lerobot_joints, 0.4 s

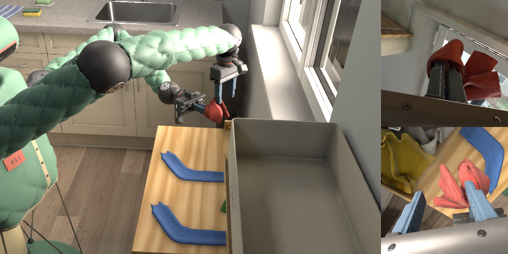R joints 128 -17 -112 67 -46 79 100, 681 409 267, 4 -2 -100, -47 -88 0, 57. L joints 65 95 -72 138 -33 -19 -57, 639 375 216, 88 -47 5, 47 88 -7, 4. Torso joints 463. Camera 897 -750 933, -23 79 -56, 96 29 3
{"right_j1.pos": 127.7, "right_j2.pos": -16.7, "right_j3.pos": -112.2, "right_j4.pos": 66.9, "right_j5.pos": -45.8, "right_j6.pos": 78.9, "right_j7.pos": 99.6, "right_grip.pos": 52, "left_j1.pos": 65.2, "left_j2.pos": 94.7, "left_j3.pos": -72.2, "left_j4.pos": 138.2, "left_j5.pos": -33.5, "left_j6.pos": -18.7, "left_j7.pos": -56.6, "left_grip.pos": 3, "t1.pos": 462.9}

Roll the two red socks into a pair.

{"right_j1.pos": 129.0, "right_j2.pos": -14.7, "right_j3.pos": -111.7, "right_j4.pos": 70.6, "right_j5.pos": -45.7, "right_j6.pos": 78.2, "right_j7.pos": 100.8, "right_grip.pos": 83, "left_j1.pos": 65.2, "left_j2.pos": 94.7, "left_j3.pos": -72.2, "left_j4.pos": 138.2, "left_j5.pos": -33.4, "left_j6.pos": -18.7, "left_j7.pos": -56.5, "left_grip.pos": 0, "t1.pos": 462.9}
